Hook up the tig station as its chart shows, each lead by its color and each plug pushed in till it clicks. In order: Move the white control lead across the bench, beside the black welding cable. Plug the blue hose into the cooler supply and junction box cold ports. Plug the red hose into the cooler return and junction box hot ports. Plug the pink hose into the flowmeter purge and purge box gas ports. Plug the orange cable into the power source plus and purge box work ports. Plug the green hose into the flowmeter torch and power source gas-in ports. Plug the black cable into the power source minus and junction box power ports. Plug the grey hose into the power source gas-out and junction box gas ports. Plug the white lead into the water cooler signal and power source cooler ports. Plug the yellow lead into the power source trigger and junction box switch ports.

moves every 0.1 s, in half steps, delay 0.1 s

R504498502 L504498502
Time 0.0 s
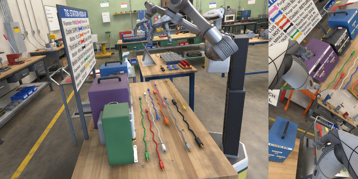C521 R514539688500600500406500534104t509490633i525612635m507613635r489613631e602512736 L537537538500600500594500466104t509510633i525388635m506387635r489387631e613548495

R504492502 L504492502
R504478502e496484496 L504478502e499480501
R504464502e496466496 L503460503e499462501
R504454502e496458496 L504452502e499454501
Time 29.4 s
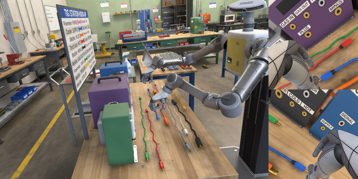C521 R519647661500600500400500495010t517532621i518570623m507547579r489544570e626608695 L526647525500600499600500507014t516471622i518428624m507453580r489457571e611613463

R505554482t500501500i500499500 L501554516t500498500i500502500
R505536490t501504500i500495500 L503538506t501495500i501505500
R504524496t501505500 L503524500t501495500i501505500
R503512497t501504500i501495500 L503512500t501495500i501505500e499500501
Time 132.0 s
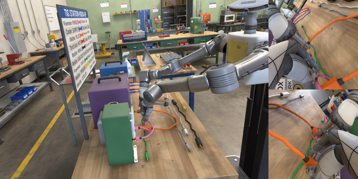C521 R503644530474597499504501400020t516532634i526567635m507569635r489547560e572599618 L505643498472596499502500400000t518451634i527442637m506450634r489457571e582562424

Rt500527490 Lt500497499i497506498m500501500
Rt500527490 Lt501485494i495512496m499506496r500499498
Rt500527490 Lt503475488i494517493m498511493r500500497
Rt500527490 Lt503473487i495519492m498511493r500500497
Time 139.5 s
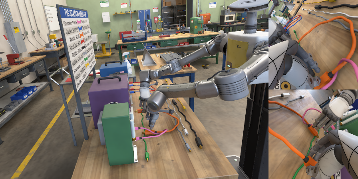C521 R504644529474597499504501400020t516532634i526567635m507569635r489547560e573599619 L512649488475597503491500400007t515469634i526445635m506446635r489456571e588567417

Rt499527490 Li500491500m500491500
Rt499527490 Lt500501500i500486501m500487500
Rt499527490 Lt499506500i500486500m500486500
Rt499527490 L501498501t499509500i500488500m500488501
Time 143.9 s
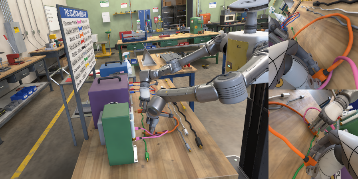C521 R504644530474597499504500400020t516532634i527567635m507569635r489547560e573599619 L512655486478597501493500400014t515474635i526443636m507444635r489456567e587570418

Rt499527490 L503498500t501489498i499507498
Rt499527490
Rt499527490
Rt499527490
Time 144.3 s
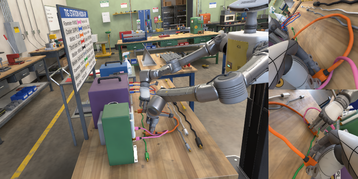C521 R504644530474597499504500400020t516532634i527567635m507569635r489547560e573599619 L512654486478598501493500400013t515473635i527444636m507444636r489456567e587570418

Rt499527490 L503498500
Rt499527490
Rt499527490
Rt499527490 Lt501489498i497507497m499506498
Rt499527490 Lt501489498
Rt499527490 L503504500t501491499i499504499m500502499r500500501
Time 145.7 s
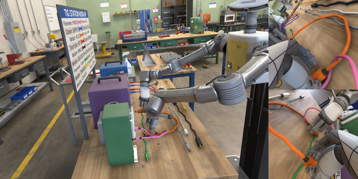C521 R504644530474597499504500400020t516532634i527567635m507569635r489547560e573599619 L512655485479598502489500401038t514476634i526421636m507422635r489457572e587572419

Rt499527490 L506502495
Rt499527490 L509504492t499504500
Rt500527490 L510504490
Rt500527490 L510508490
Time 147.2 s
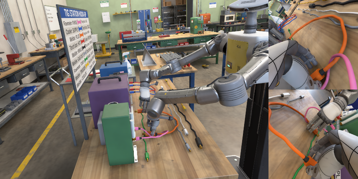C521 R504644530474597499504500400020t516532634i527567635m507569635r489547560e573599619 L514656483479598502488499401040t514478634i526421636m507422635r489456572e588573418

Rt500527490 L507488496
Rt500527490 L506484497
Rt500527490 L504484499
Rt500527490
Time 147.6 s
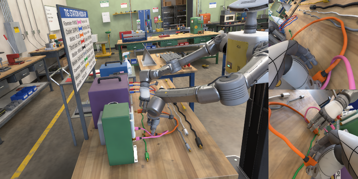C521 R504644529474597499504500400020t516532634i527567635m507569635r489547560e573599619 L514654483480598502488500401039t514477634i526421636m507422635r489456572e589571417

Rt500527490 L503494500
Rt500527489 Lt500502500
Rt500527489
Rt500527490
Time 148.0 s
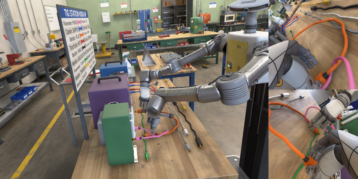C521 R504644530474597499504500400020t516532634i527567635m507569635r489547560e573599619 L514653483480598502488500401039t514477634i526421636m507422635r489456572e589571416

Rt500527490
Rt500527490
Rt500527490 L500500497501498501500
Rt500527490 L500500494500494503500
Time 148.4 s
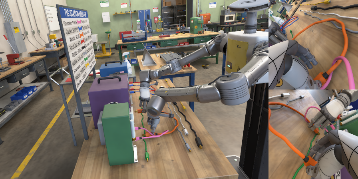C521 R504644530474597499504500400020t516532633i527567635m507569635r489547560e573599619 L514653483480598503489500401039t514477634i526421636m507422635r489456572e589571416

Rt500527490 L500498489499492501500e501494499
Rt500527490 L502498487500490500500e499490499
Rt500527490 L502500487500490500500t499504501e504498496
Rt500527490 L502502487500490500500e503504497
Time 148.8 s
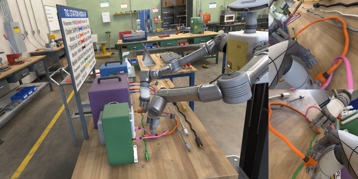C521 R504644530474597499504500400020t516532633i527567635m507569635r489547560e573599619 L513653481479598501496500400037t514475634i526421636m507422635r489456572e590569415

Rt500527490 Lt499506501
Rt500527489 L506502495
Rt500527489 Lt499508501
Rt500527490 L506502497500498500500t499509501
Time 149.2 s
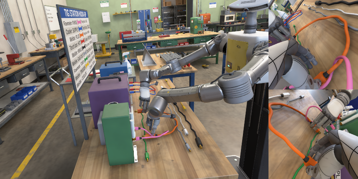C521 R504644530474597499504500400020t516532633i527567635m507569635r489547560e573599619 L513653480479598501498500400036t515474634i526421636m507422635r489456572e590569414

Rt500527490i497488496 Lt498509500
Rt500527490
Rt500527490 Lt498509500
Rt500527490
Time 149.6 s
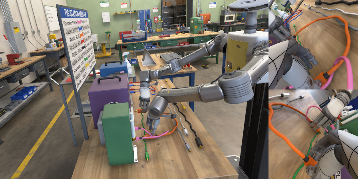C521 R504644530474597499504500400020t516532633i525568635m507569635r489547560e573599619 L513653480479598500498500400038t514476634i526421636m507422635r489456572e590568414

Rt500527490 Lt499509501
Rt500527490
Rt500527490
Rt500527490
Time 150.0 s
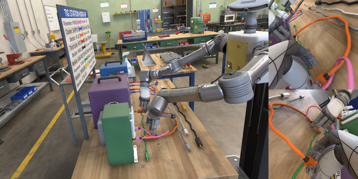C521 R504644530474597499504500400020t516532633i525568635m507569635r489547560e573599619 L513653480479598500498500400039t514477634i526421636m507422635r489456572e590568414

Rt500527490
Rt500527490
R504498502t500527490
R508498509500504500500t499527490
R514500517500510500500t499527490
R522502529499518499500t499527490
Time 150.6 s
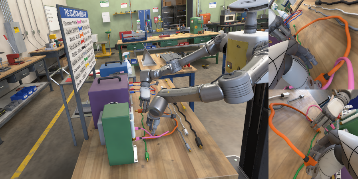C521 R505644532474597500501500400020t516532633i525568635m507569635r489547560e574600621 L513653480479598500498500400039t514477634i526421636m507422635r489456572e590568414

R528504539499526499500t499527490
R534504548499530499500t499527490
R537504548500530497500t499527490
R535506549500530497500t499527490
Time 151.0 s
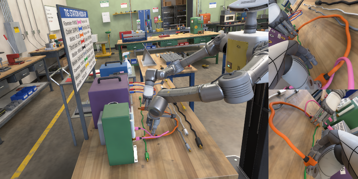C521 R510645540475597504482500402020t516532633i525568635m507569635r489547560e579604629 L513653480479598500498500400039t514477634i526421636m507422635r489456572e590568414

R535506549500532497500t499527490 Lt499507500
R535504549499532499500t499527490
R535504549499532499500t499527490
R535506549500530497500t499527490
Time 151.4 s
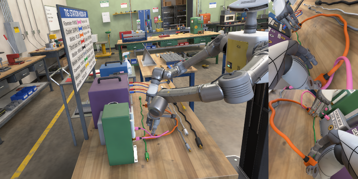C521 R519647552479597509456499410020t516532633i525568635m507569635r489547560e591612640 L513653480479598500498500400039t514477634i526421636m507422635r489456572e590569414

R535506549501530499500t499527490 Lt499507501
R532506546501530499500t499527490
R531504542500528497500t499527490
R524502532500520497500t499527490
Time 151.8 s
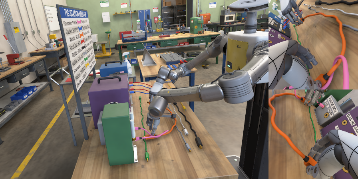C521 R525648562482598512439499421020t516532633i525568635m507569635r489547560e598616645 L513653480479598500498500400039t514477634i526421636m507422635r489456572e590569414

R516502520501514499500t499527490
R508500509t499527490
Rt499527490
Rt499527490
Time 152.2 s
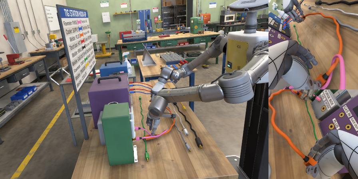C521 R528649566484598514432500426020t516532633i525568635m507569635r489547560e602618647 L513653480479598500498500400039t514477634i526421636m507422635r489456572e590569414

Rt499527490
Rt498527490
Rt498527490
R501498499t498527490
Rt498527490i499488496
Rt498527490
Rt498527490
Rt498527490
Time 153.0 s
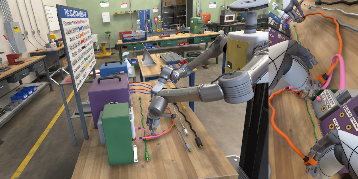C521 R528649566484598514433500426020t516532633i526568635m507569635r489547560e602618647 L513653480479598500498500400039t514477634i526421636m507422635r489456572e590569414

Rt498527490
R501498501t498527490 L504502502
R501498507t498527490 L503502509
R501498516t498527490 L502502517t499506501
R501498521t498527490 L502504526
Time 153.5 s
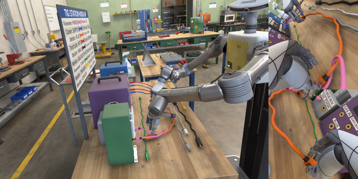C521 R528649567484598514433500426020t516532633i526568635m507569635r489547560e603618648 L513653482479598500499500400043t513481635i526421636m507422635r489456572e590569415

R501498524t498527490 L500504530t500502500
R501498524t498527490 L500504533t500498500
R499500523t498527490 L500506533t501495500
R499500523t498527490 L500506533t501492500
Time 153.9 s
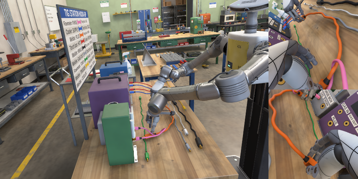C521 R528649571484598514433500426020t516532633i526568635m507569635r489547560e604617651 L513652487479598499499499400048t512486635i526421636m507422635r489456572e588569417

R499498523t498527490 L502508534t502490499
R499498523t498527490 L503508533t502488499
R499498520t498527490 L503508530t502487499e485508519
R500498514t498527490 L504508521t502487499
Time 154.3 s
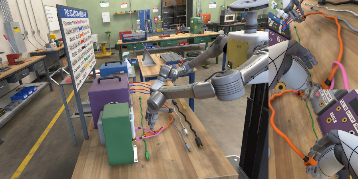C521 R527649577484598514433500426020t516532633i526568635m507569635r489547560e607615655 L512652494479598499499499400045t513483635i526421636m507422635r489456572e585568421

R501498507t498527490 L504508507t502486498
Rt498527490 L506508492
Rt498527490 L506504483t501495499
R503496500t498527490 L506496483t500500501
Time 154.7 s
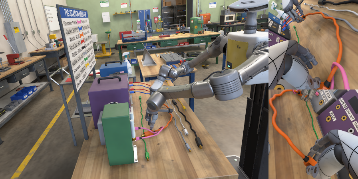C521 R527649578484598514433500426020t516532633i526568635m507569635r489547560e607615656 L512653493479598500499500400030t516468632i526421636m507422635r489456572e585569420

Rt498527490 L506496489t499503501
Rt498527490 Lt499505501
Rt498527490m499488495 Lt499507501
Rt498527490 Lt499507501
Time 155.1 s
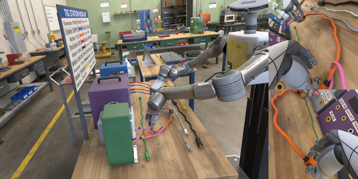C521 R527649578484598514433500426020t516532633i526568635m507569635r489547560e607615656 L513653492479598500499500400033t515471633i526421636m507422635r489456572e586569419

Rt498527490 Lt499507501
Rt498527490 Lt499507501
Rt498527490 Lt499507501
Rt498527490
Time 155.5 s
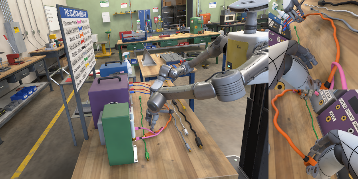C521 R527649578484598514433500426020t516532633i526568635m507569635r489547560e607615656 L513653492479598500499500400037t514475634i526421636m507422635r489456572e586569419

Rt498527490 Lt499505500
Rt498527490
Rt498527490 L503496497
Rt498527490 L506490497
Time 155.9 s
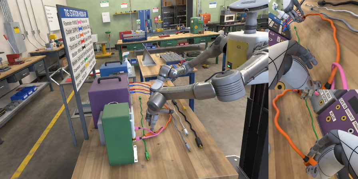C521 R527649578484598514433500426020t516532633i526568635m507569635r489547560e607615656 L513653492479598500499500400040t514478634i526421636m507422635r489456572e586569419

Rt498527490 L508478500
Rt498527490 L511464500
Rt498527490 L514454500t500500501
Rt498527490 L517452498500498500500t500497500e505468490
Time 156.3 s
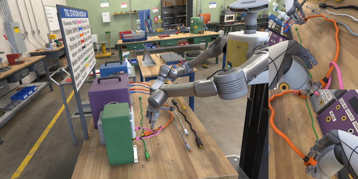C521 R527649578484598514433500426020t516532633i526568635m507569635r489547560e607615656 L515646491479598500499500400042t513480634i526421636m507422635r489456572e587564417

Rt498527490 L517456492500494500500
Rt498527490 L518466481500484500500
Rt498527490 L517474468500476500500
Rt498527490 L517482457500470500500
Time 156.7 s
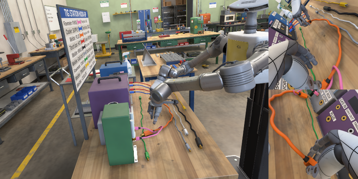C521 R527649578484598514433500426020t516532633i526568635m507569635r489547560e607615656 L518638487479598498510500400040t514478634i526421636m507422635r489456572e592557411

Rt498527490 L519488452500464500500
Rt498527490 L520490451500464500500
Rt498527490 L519490452500464500500
Rt498527490 L518492455500466500500
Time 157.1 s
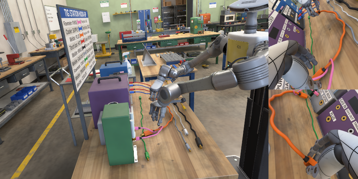C521 R527649578484598514433500426020t516532633i526568635m507569635r489547560e607615656 L521636476481598492536499407040t514478634i526421636m507422635r489456572e600553404

Rt498526490 L515492461501470501500
Rt498526490 L514494471501478501500e525504482
Rt498527490 L509496483500486500500
Rt498526490 L504496493500494500500
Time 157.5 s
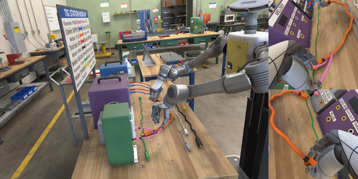C521 R527649578484598514433500426020t516532633i526568635m507569635r489547560e607615656 L523635470482598489551500414040t514478634i526421636m507422635r489456572e606553399

Rt498526490
Rt498526490
Rt498526490
Rt498526490
Rt498526490
Rt498526490
Rt498526490 L503500500
Rt498526490
Rt498526490
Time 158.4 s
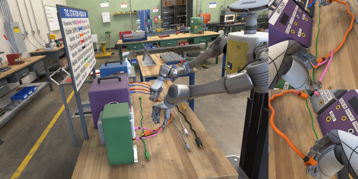C521 R527649578484598514433500426020t516532633i526568635m507569635r489547560e607615656 L524635469482598489552500415040t514478634i526421636m507422635r489456572e607553399

Rt498526490
Rt498526490 L503498503
Rt498526490 L497502508500502500500
Rt498526490 L490508518499504499500
Rt498526490 L479514530496506498500
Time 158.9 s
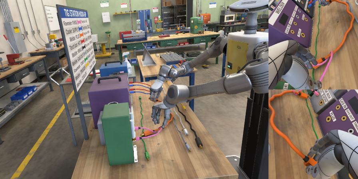C521 R527649578484598514433500426020t516532633i526568635m507569635r489547560e607615656 L523636470482598489551500414040t514478634i526421636m507422635r489456572e606554399

Rt498526490 L470518539494508497500
Rt498526490 L468520541494510497500
Rt498526490i497488496 L469520543493510498500
Rt498526490 L470522544494508500500
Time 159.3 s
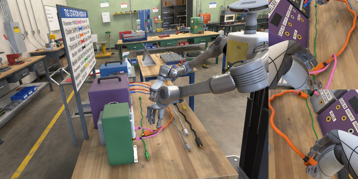C521 R527649578484598514433500426020t516532633i526568635m507569635r489547560e607615656 L515641479484598486544495411040t514478634i526421636m507422635r489456572e594557409

Rt498526490 L469522543496508498500
Rt498526491 L475522535496508498500
Rt498526491 L482522525497506500500
Rt498526490 L493526512
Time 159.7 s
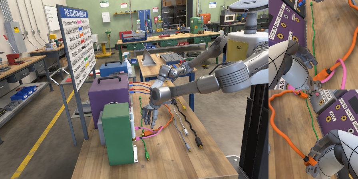C521 R527649578484598514433500426020t516532634i525568635m507569635r489547560e607615656 L509647487484598484539492408040t514478634i526421636m507422635r489456572e586560417

Rt497526490 L500526503499502501500
Rt497526490 L504524496
Rt497526490 L506524495
Rt497526490 L506524495e497510506
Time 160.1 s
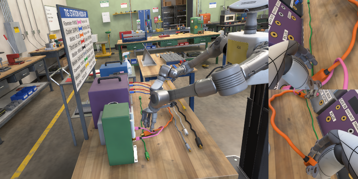C521 R527649578484598514433500426020t516532633i525568635m507569635r489547560e607615656 L509652487484597484538491408039t514477634i526421636m507422635r489456572e586564419

Rt497526490 L506524497
Rt497526490 L504518499
Rt497526490m500489496 L503514497
Rt497526490 L503506497
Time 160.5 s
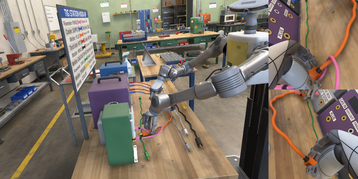C521 R527649578484598514433500426020t516532633i525568635m507569635r489547560e607615656 L510656486484597484538491408039t514477634i526421636m507422635r489456572e586565419

Rt497526490
Rt497526490
Rt497526490 Li500501500
Rt497526490
Rt497526490 L503490500503502500500
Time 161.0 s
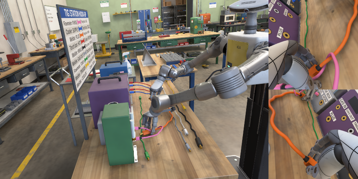C521 R527649578484598514433500426020t516532633i525568635m507569635r489547560e607615656 L510657486484597484538491408039t514477634i526421636m507422635r489456572e586566419

Rt497526490 L501480499504504502500
Rt497526490 L500466500506504503500
Rt496526490 L501460501506506503500
Rt496526490 L500460506504506502500
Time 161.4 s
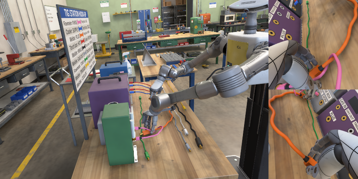C521 R527649578484598514433500426020t516532633i525568635m507569635r489547560e607615656 L509653486483598487537494407039t514477634i526422636m507422635r489456572e587563418

Rt496526490 L497464511504504502500
Rt496526490 L492476521503502500500
Rt496526490 L491490528
Rt496526490 L492506524
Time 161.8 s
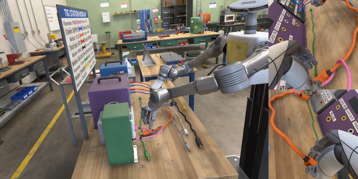C521 R527649578484598514433500426020t516532633i525568635m507569635r489547560e607615656 L508646490481598491533498406039t514477634i526422636m507422635r489456572e585560419

Rt496526490i499488496 L495516515
Rt496526490 L498520507
Rt496526490 L501520499
Rt496526490 L505514490
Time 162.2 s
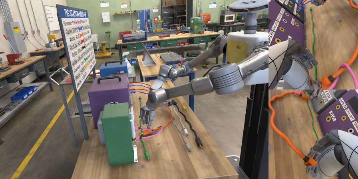C521 R527649578484598514433500426020t516532633i526568635m508569635r489547560e607615656 L506649492482598491534497406039t514477634i526422636m507422635r489456572e584563421

Rt496526490m499488495 L508508485
Rt496526490 L510504482e502500496
Rt496526490 L512506483e506498495
Rt496526490 L512506483e506500495
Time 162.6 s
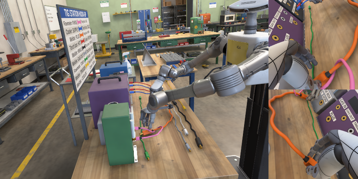C521 R527649578484598514433500426020t516532633i526568635m507569635r489547560e607615656 L507652489481598491533497406037t514476634i526422636m507422635r489456572e585563419

Rt496526490 L509504486
Rt496526490 L507504490
Rt496526490 Lt499503501
Rt496526490 Lt499504501
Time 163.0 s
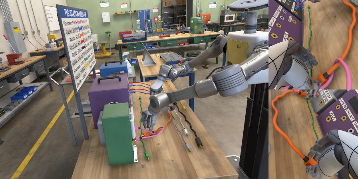C521 R527649578484598514433500426020t516532633i526568635m507569635r489547560e607615656 L508652487481598491533497406036t514474634i526422636m507422635r489456572e586563418

Rt496526490 Lt499505501
Rt496526490 Lt499505500
Rt496526490 L504494502t499505500
Rt496526490 L504488504t499505500
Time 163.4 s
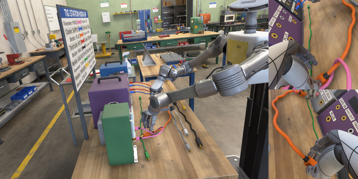C521 R527649578484598514433500426020t516532633i526568635m507569635r489547560e607615656 L508652487481598491533497406037t514475634i526422636m507422635r489456572e586563418

Rt496526490 L504478507t499505500
Rt496526490 L504466510t500502500i500502500m500501500
Rt496526490 L510462507501498499500t501496500i500505500m500505500
Rt496526490 L520464503502498496500i500506500m500505500
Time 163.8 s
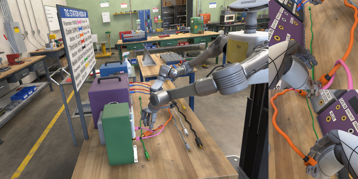C521 R527649578484598514433500426020t516532633i526568635m507569635r489547560e607615656 L508648488481598491534497406039t514478634i526423636m507422635r489456572e586561418

Rt496526490 L533470497504496493500t501495500m500504500
Rt496526490 L546478490507492490500t501496500m500502500
Rt496526490 L554484482507490488500t500496499i499503499m500503499r500500499
Rt496526490 L556486481509490486500t500501500i499500500m500501500r500500499
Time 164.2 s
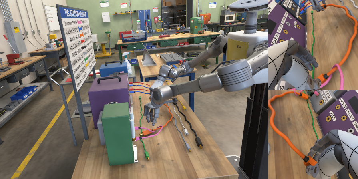C521 R527649578484598514433500426020t516532633i526568635m507569635r489547560e607614656 L516642487487599494538499407027t515472634i526429636m507428635r489456572e592556411

Rt496526490e496500498 L554486482509492486500t499500500r500501500e526482475
Rt496526490 L553486483506492486500t500492498i500503499m500504498r500500499
Rt496526490 L543488487506494489500t501483496i500508498m499508497r500500497
Rt496526490 L529492492504496493500t500501501i501498501m500498501r500500501
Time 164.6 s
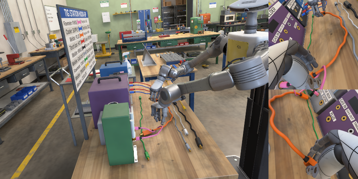C521 R527649578484598514433500426020t516532633i526568635m507569635r489547560e607615656 L528639483497600498544500410019t516467633i525431635m507431634r489457570e598553405

Rt496526490 L516494496502498496500i501495501m500495502r500500502
Rt496526490
Rt496526490 Li500499500
Rt496526490
